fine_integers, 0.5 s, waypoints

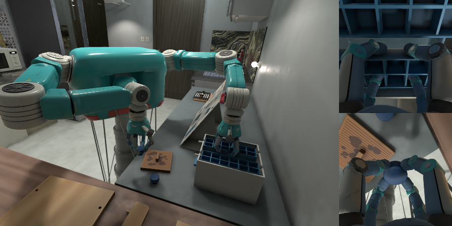R 371 -74 108, 6 -1 -100, -71 -70 -4, 27, tips 0 -19 121, 19 0 122, 0 21 122, -21 0 122. L 547 198 105, 0 -1 -100, -16 -99 1, 41, tips 0 25 122, 25 0 122, 0 -29 122, -30 0 122. Base. Camera 856 -293 504, -74 53 -42, 57 82 4
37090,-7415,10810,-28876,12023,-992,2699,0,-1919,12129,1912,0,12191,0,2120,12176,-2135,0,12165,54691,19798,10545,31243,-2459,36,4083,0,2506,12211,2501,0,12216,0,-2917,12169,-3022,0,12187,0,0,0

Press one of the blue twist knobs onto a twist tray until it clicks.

37101,-7431,10807,-28875,12024,-987,1205,-100,-515,11426,-104,200,11170,-500,-580,10576,661,200,10464,54689,19814,10187,31236,-2481,28,2589,100,1103,11611,-700,-900,10315,500,584,10171,178,-1000,10487,4,3,-6
